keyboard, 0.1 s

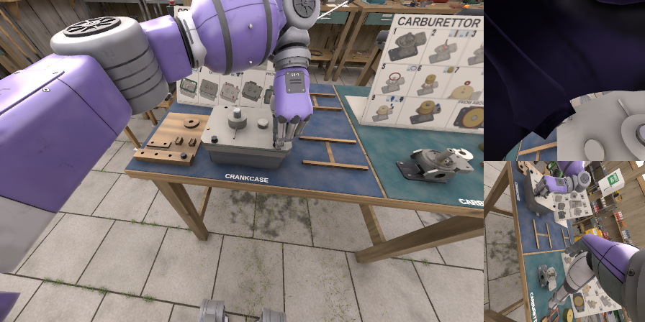R 413 113 110, 35 91 23, -54 0 84, 96, tips 15 -12 123, 21 106 124, 4 106 125, -13 107 122. L 80 250 261, 0 100 -6, -6 6 100, 2, tips 16 -34 124, 16 -57 126, 7 -45 62, -10 -42 56. Base. Camera 356, 0 77 63, 100 0 0

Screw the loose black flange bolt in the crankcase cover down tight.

L> q2
